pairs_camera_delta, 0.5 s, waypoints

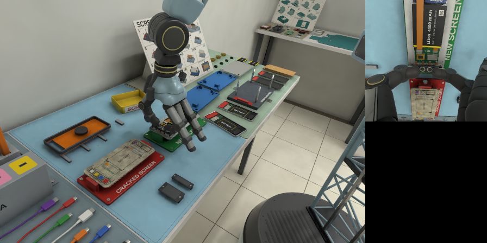R -63 18 745, -10 82 56, 81 39 -43, 22, tips 0 -24 157, 30 123 159, 0 21 158, -30 125 156. Camera 1285, 10 -82 -56

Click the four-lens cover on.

position x=+0 y=+13 z=+9 rotation rx=-0.3 ry=-0.3 rz=-0.5 grip=-6 thumb thumb_x=+0 thumb_y=+3 thumb_z=-1 index index_x=+0 index_y=-2 index_z=+1 middle middle_x=+0 middle_y=-5 middle_z=-1 ring ring_x=+0 ring_y=-6 ring_z=+5
